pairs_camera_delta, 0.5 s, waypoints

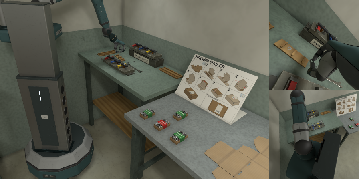R -121 -308 1763, -1 86 50, 89 -22 40, 4, tips 18 32 106, 19 57 109, 7 45 65. Base. Camera 1536, 4 -87 -50

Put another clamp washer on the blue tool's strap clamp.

position x=-7 y=+51 z=-92 rotation rx=-0.2 ry=+8.8 rz=+5.6 grip=-4 thumb thumb_x=+0 thumb_y=+2 thumb_z=-1 index index_x=+1 index_y=-5 index_z=-3 middle middle_x=+0 middle_y=+0 middle_z=+0 | base forward=+0 left=+0 turn_left=+0.0
